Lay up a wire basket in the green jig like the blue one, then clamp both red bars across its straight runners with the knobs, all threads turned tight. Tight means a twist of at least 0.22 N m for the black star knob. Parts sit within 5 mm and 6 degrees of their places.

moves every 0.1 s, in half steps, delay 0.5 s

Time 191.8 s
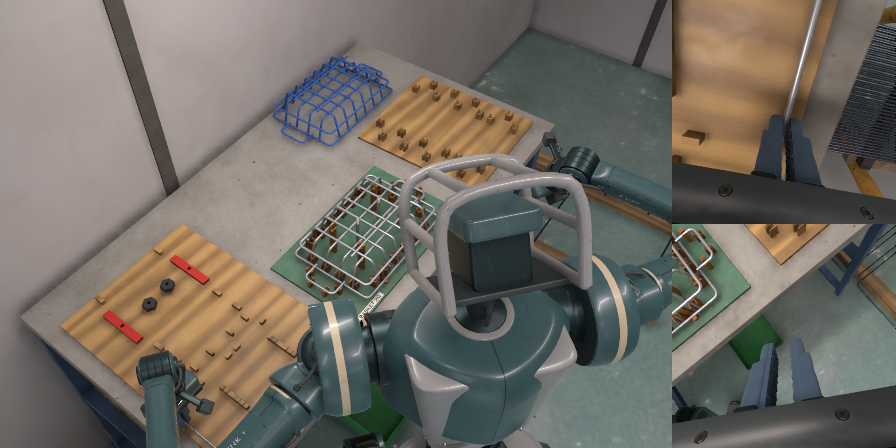C550 R601780503478587545590500544013e673736433 L415821390500600500439500421005e439747322

L500442500
L500426500e508496493
L500410500e504494495
L503402503500502500500e497490501
L515408520498510499500e483492512
L528420539500518500500
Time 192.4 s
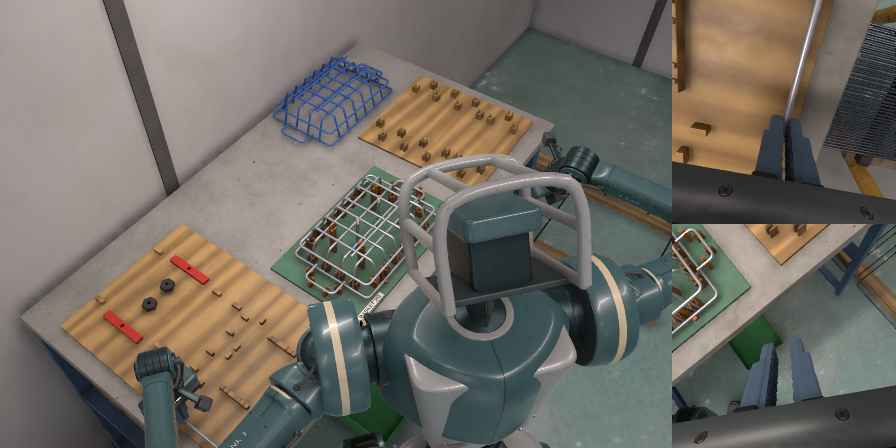C550 R601780503478587545590500543013e673736433 L415814390500600501439500421005e440746320

L543446561500524500500
L555470577500528500500
L559488584500530500500e440490574
L560496586501530498500
L561500584501530498500
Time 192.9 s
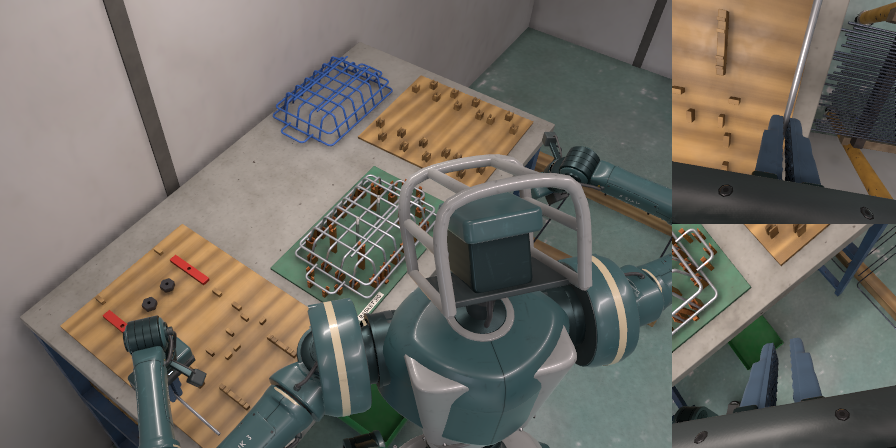C550 R601780503478587545590500544013e673736433 L418790394500600501434500425005e438744322

L561500584501530498500
L561500584500530500500
L561500584500530500500
L561500584501530498500
L559500584501528498500
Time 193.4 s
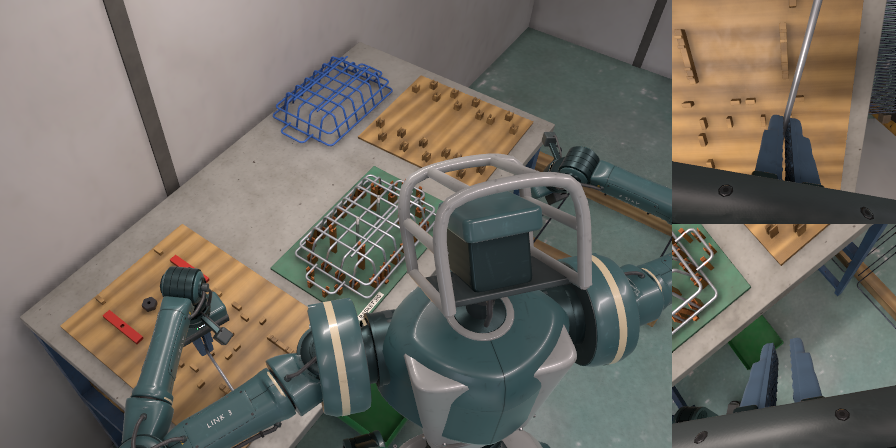C550 R601780503478587545590500543013e673736433 L433786416500600500416500446005e423739342

L558500585502528501500
L560498586502530501500
L561498584501530498500e513478611
L559500584501530498500e522478607
L558500585502530501500
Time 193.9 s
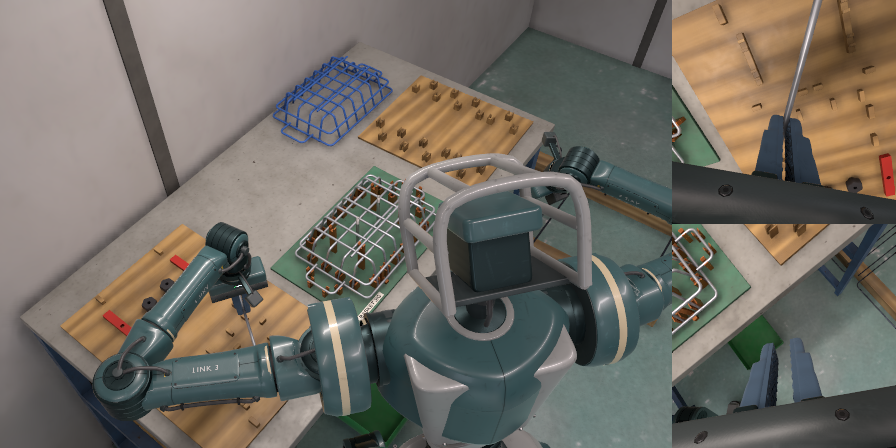C550 R601780503478587545590500543013e673736433 L449786438500600500404500471005e414732373

L561500584502530501500
L561500584501530498500
L561498584501530498500
L559498584502530501500
L559500584502530501500
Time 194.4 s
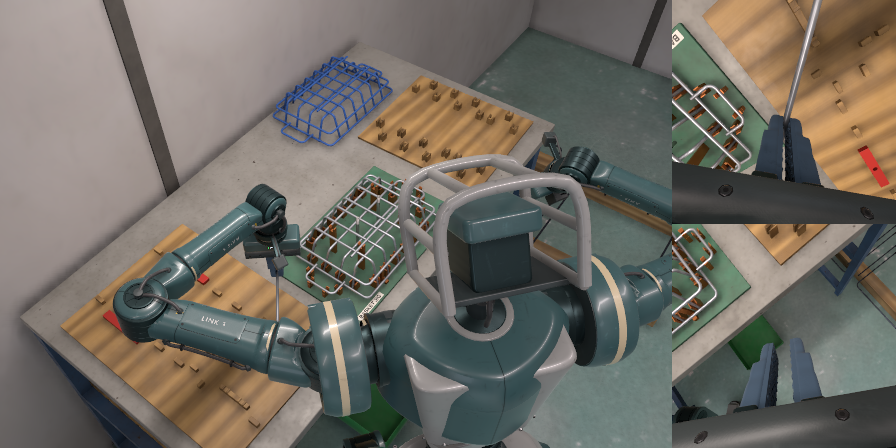C550 R601780503478587545590500543013e673736433 L465786462500600500400500499005e419727403

L559500584502528501500
L561500584501528498500
L561500584501530498500
L558504585502530501500
L555512582502528501500
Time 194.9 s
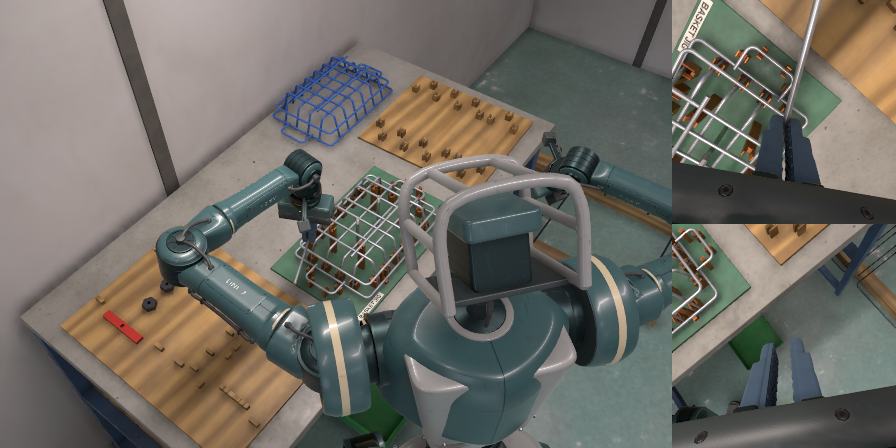C550 R601780503478587545590500543013e673736434 L481785484500600500404500527005e433726428

L551522576502528501500
L537532554503520499500
L520536533503512499500
L504524515
L500510504
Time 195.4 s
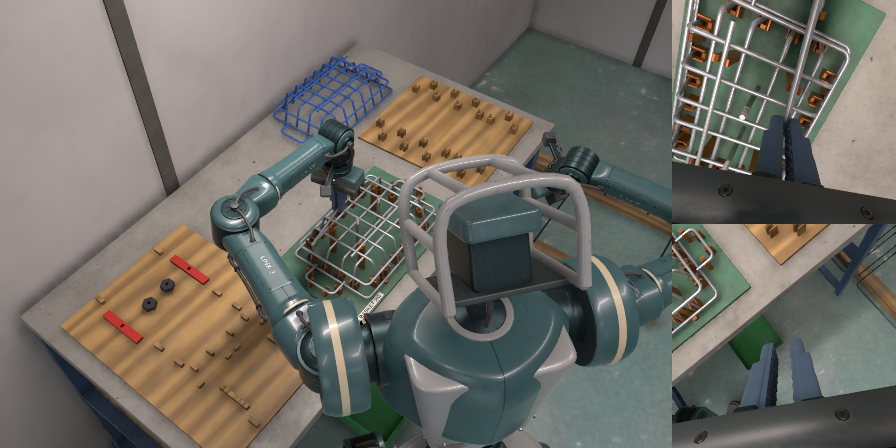C550 R601780503478587545590500543013e673736434 L497787507500600500414500552005e455729446

hold
hold
L498508499499500502500
L498518499
L501522498
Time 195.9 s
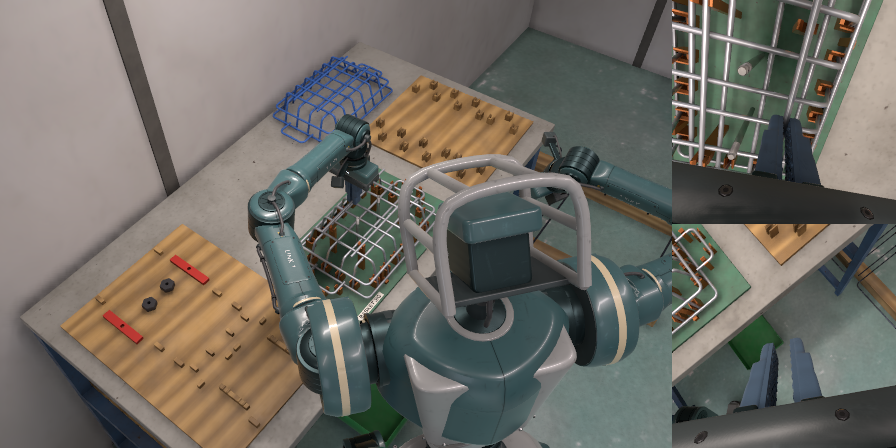C550 R601780503478587545590500544013e673736434 L503793515500600501420500560005e465733451

L501518498500502500500
L500516500
L500514500
L500512500
L500510500
hold
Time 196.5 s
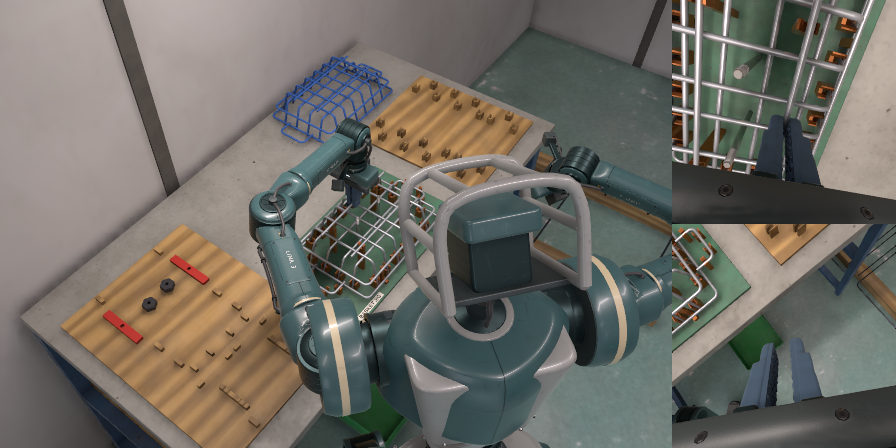C550 R601780503478587545590500544013e673736433 L503796515500600500420499560005e466734451

hold
hold
L498502499500500500523
hold
hold
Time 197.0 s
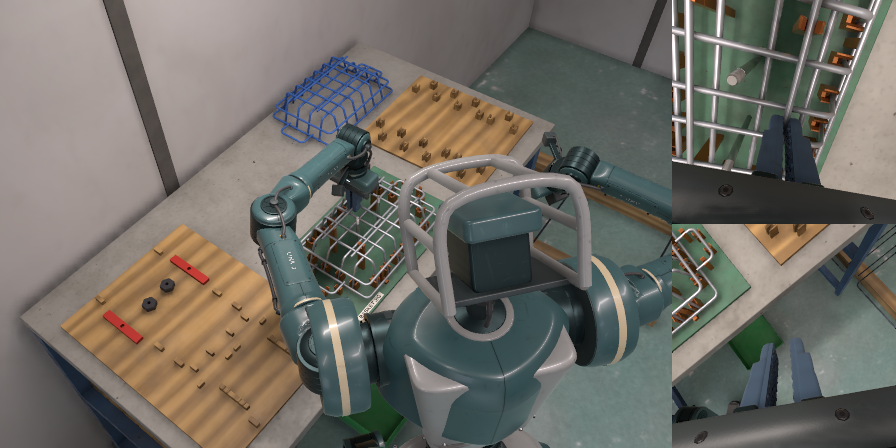C550 R601780503478587545590500544013e673736433 L503800515500600501421499561005e466736451

hold
hold
hold
L500488500
L500466500
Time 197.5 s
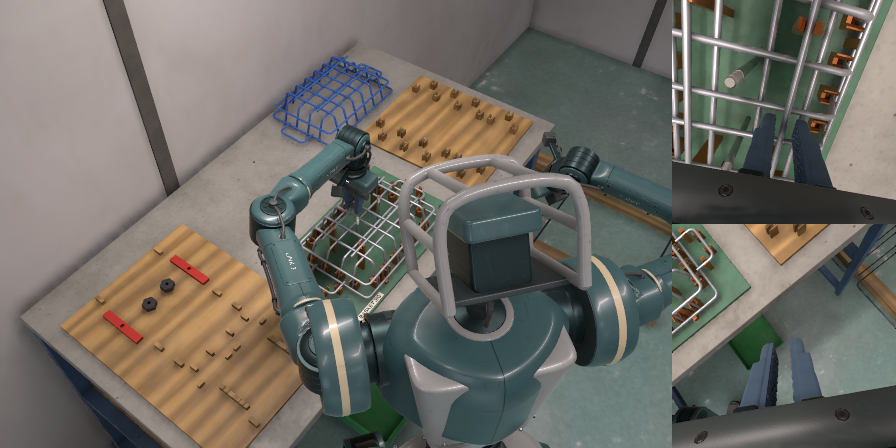C550 R601780503478587545590500544013e673736433 L503800515500600501421499561027e465736451

L486446496500492500500
L465438491500480500500e467460485
L442446483500470500500
L425464477498466499500
L415482475498464499500
L413492474500464500500
